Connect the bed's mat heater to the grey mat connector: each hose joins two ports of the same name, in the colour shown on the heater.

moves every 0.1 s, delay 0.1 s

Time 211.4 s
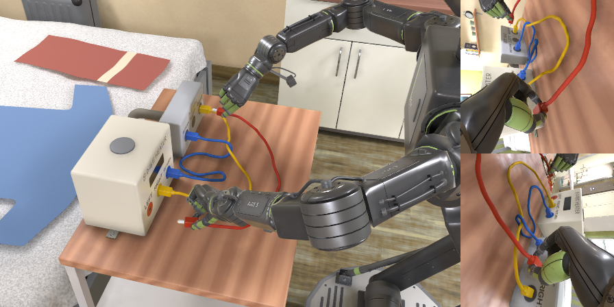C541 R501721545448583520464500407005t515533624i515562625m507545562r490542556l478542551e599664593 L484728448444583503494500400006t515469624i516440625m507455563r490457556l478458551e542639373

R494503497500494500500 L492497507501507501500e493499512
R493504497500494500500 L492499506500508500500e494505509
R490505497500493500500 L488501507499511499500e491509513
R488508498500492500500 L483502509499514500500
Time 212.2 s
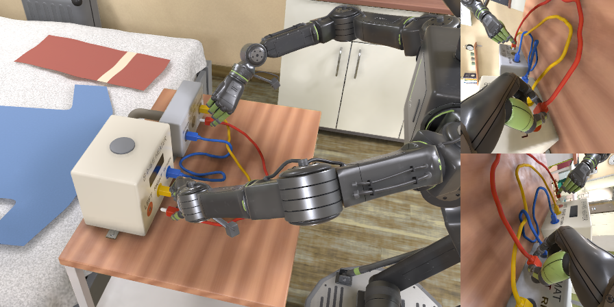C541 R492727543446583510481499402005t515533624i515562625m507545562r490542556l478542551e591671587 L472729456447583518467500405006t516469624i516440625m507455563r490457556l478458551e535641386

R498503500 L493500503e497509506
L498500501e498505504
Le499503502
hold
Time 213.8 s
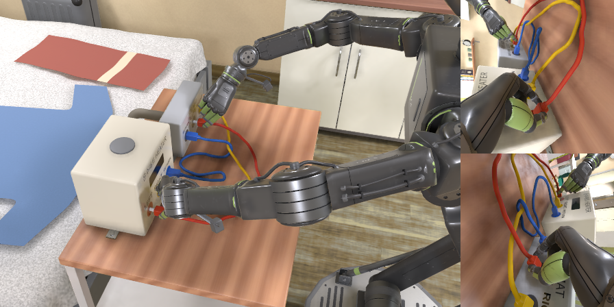C541 R487729545447584512478500402005t516533624i516562625m507545562r490542556l478542551e587672583 L464730457449585516469500405006t516469624i516440625m507455563r490457556l478458551e532648392

R499498500500502500500 L498497501500498498500
Le499503503
hold
hold
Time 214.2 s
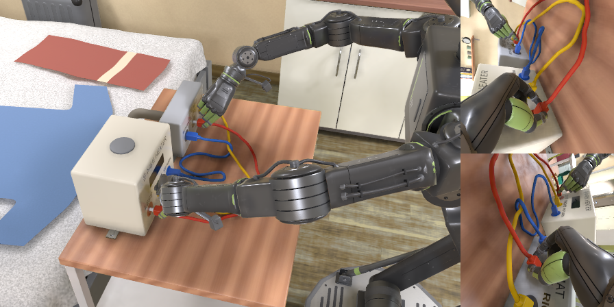C541 R487729545447584512477500403005t516533624i516562625m507545562r490542556l478542551e586672582 L464730458451586516471501404006t517469624i516440625m507455563r490457556l478458551e532648393

hold
R499499501t503527489i505474489r500501500 Lt503472488i505527487
R498500502t503534484i506468484 L497499500t504466484i506533483
R496500503t504535483 L495500499t504465483i507534482
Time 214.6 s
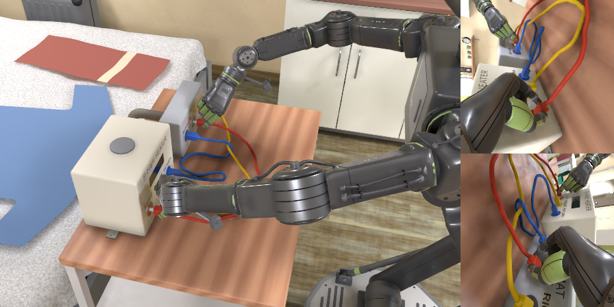C541 R486729545447584512477500403005t516533624i515561625m507545562r490543556l478542551e586672582 L464730458451586516471501404005t517469624i516440625m507455563r490457556l478458551e532648393

R494500504500500500500i507467483 L493500499
R493499504 L492499499i507534481
R492499505 L490498499
R493499505500499500500 L490499498499501500500
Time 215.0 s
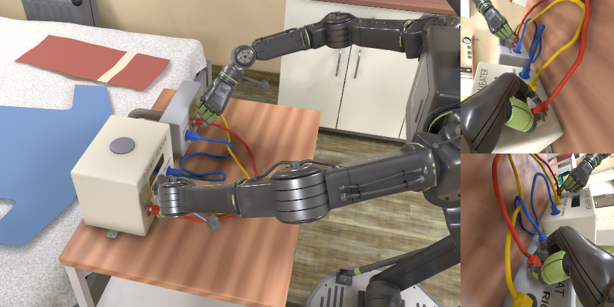C541 R485729546448584512477500403005t517534624i516562625m507545562r490543556l478542551e584673581 L463730458451586516470501404005t517468624i516440625m507455563r490457556l478458551e531650394

R493498506500499501500 L490498498
R491499507500499501500 L488498498500500501500
R490499508 L487498498500500502500
R488500509501500501500 L485498498
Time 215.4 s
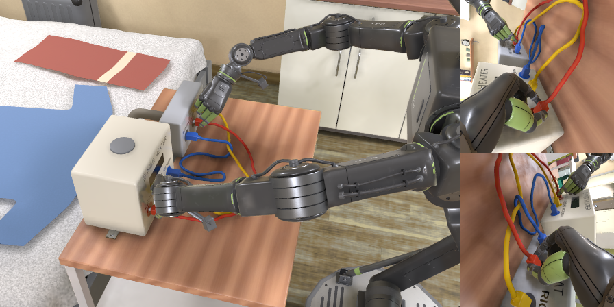C541 R484729546448585509480499402004t518534624i516562625m507545562r490543556l478542551e583674579 L462730458453586517468501405004t518467623i516440625m507455563r490457556l478458551e531651397

R487500510 L483499498
R487500509 L483499499
R487501509
R489501508 L485500498
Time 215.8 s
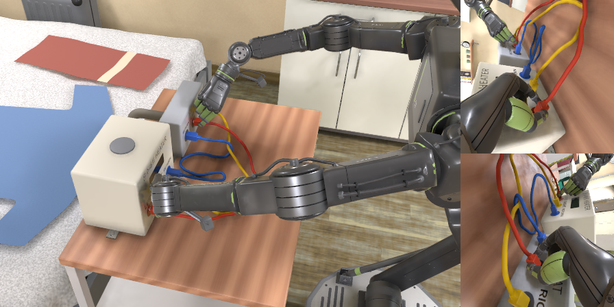C541 R483729546448585509482499402004t519535623i516562625m507545562r490543556l478542551e581674577 L461730458453586518467501406004t520467623i516439625m507455563r490457556l478458551e530652399

R493500506 L490500498
R496500505501503501500e502495504 L494499497500497502500
R497501504 L495499497
R499501503500503501500 L497499498500497501500
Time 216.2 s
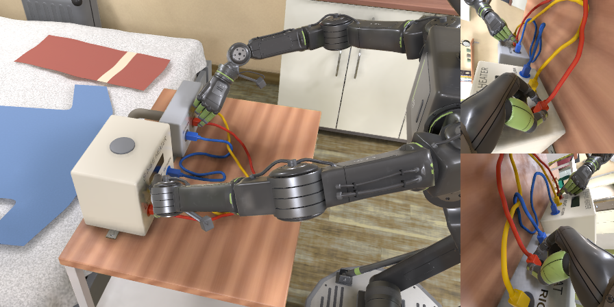C541 R483729546448585510480499402004t519534624i516562625m507545562r490543556l478542551e582673578 L461730458452586517468501405004t518467623i516439625m507455563r490457556l478458551e530652398

R500501502501503501500 L499499498
R500500502 L499499498499497501500
L498499498499498501500
R500500503500501501500 L498499498
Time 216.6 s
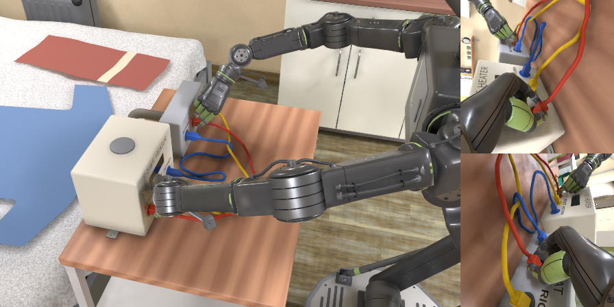C541 R483729546448584511478500402004t517534624i515562625m507545562r490543556l478542551e583673579 L461730458452586516470501405004t517467623i516439625m507455563r490457556l478458551e531651396

hold
hold
R501500501 L500499498
R502501500 L501500498
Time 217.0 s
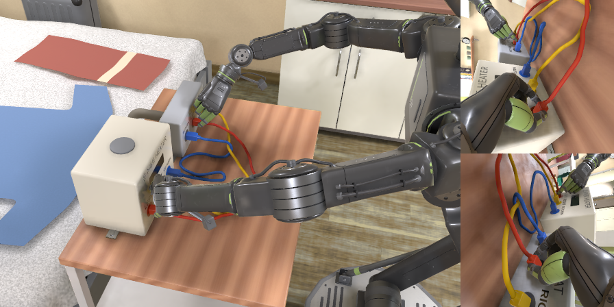C541 R483729546447584511478499402004t517534624i515562625m507545562r490543556l478542551e583673580 L461730458452586516470501405004t517467623i516439625m507455563r490457556l478458551e531650396

R503501500 L502500498
L503500498
R503501499t505535483i507466483
hold
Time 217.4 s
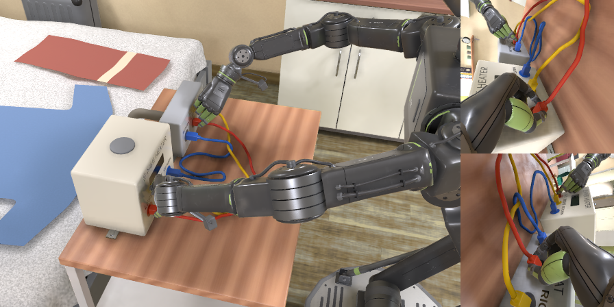C541 R484729546447584511478499402005t517534624i515562625m507545562r490543556l478542551e584673580 L461730458451586516470501404004t516467623i515439625m507455563r490457556l478458551e531650395

hold
Rt503521492i504480492 Lt503480493i504521492
R502501500t500502500i500498500 L501499499t500498500i500502500
Rt500498500i500502500 Lt500502500i500498500
Rt500496500i499504500 Lt500504500i499496500
Rt500490500i500509500m500500502r500499502l500499501 Lt500509499i500492499m500500502r500501502l500501501
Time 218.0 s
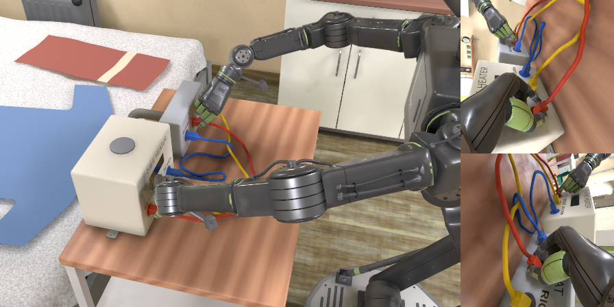C541 R484729546447584512478499403008t516531624i515564625m507545562r490543556l478542551e584673580 L461730458451586515471500404008t516469624i515436626m507455563r490457556l478458551e531650395

R502499500t500489500i500511500m500499505r500498503l500498504 L501499499t500510500i500490499m500500504r500502504l500501504
R505491499t499492500i500506500m500500507r500497504l501497504 L505492499t499507501m500500506r501503505l500501503
R510484498t499495500i500503500r500499506l501499505 L510484498t499506501i499494500m500500506r500501506l501501505
R516478496t499488500i500511500m499500506r500500504 L517478496t499513501i499488501m499500506l500500503e507486482
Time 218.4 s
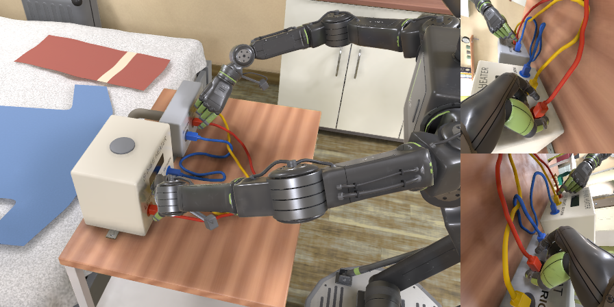C541 R485728546447584512478500403023t516521624i515574625m507545568r490541560l478539555e585672581 L462729457451586515471500404022t516479624i515426625m507456568r490460560l478460554e532649394

R522474494500500499500m499499505r500500502l501500503 L523475495m499501505r500500504l500500503e509485478
R527471492499501497500r500500502l500500502 L528472493500499498500i500493500l500500502e512479477
R533472491499501495500t500496500r500499503l500500502 L534472492499499496500r500500502e515478476
R536474491499501494500r500500502 L537475492498499495500m500500501e517482475
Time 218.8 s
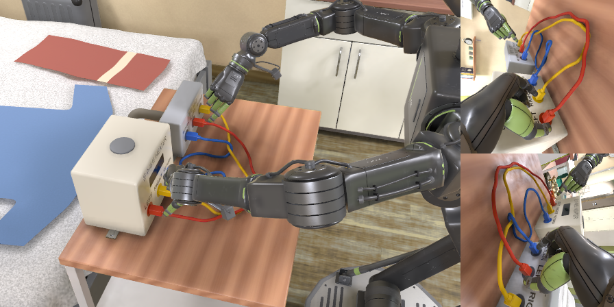C541 R495717543450586512477500403039t515510624i515584625m506544574r490541564l478539558e590665588 L472718455452587515472501404039t515490625i515416626m506457574r490460565l478460558e536640384

R537478491499501493500r500500502 L537479491498499494500r500500501l501500501e517486477
R533483492498501494500 L533483492499499495500e516492479
R528488493499501495500m500500501 L528488493499499496500e514499481
R521491494499501496500 L522492495499499497500l500501501e510502486
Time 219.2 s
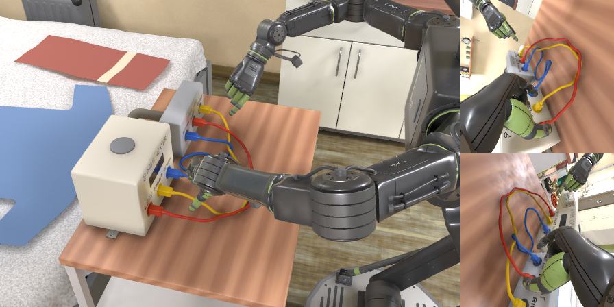C541 R510709539457590511475500403040t515509624i515584625m506544574r490540566l478539559e598659594 L487710451458590512473500404040t515491625i515416625m506457574r490460566l479460559e544634373

R515494496499501497500 L516494496499499497500e507501491
R508497498 L508496498
R503498499500500499500 L503498500
hold
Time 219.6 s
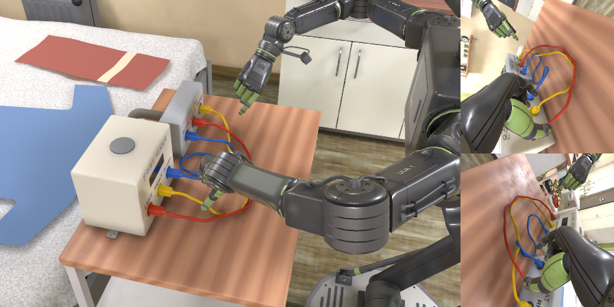C541 R515707538461591511474500403040t515509624i515584625m506544575r490540566l478540559e602657596 L493708449460591510474500403040t515491625i515416625m506457574r490460566l479461560e547634368

hold
R501499500
hold
hold
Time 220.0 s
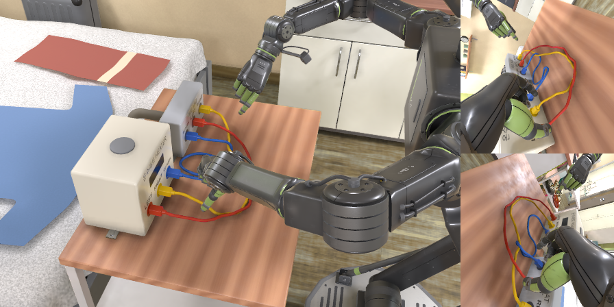C541 R515707537461592511474500403040t515509624i515584625m506544575r490540566l478539559e601657596 L493708449461591510474500403040t515491625i515416625m506457574r490460566l479461560e547634368

hold
hold
hold
hold
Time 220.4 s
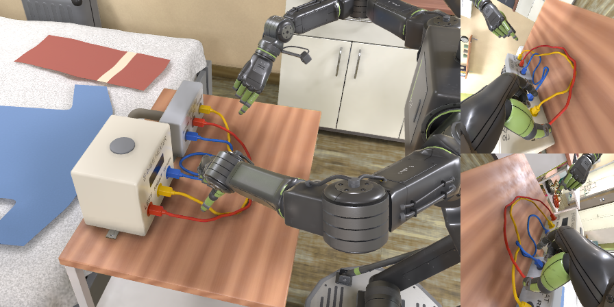C541 R515707537461591511474500403040t515509624i515584625m506544575r490540566l478539559e601657596 L493708449461591510474500403040t515491625i515416625m506457574r490460566l479461560e547634368

done
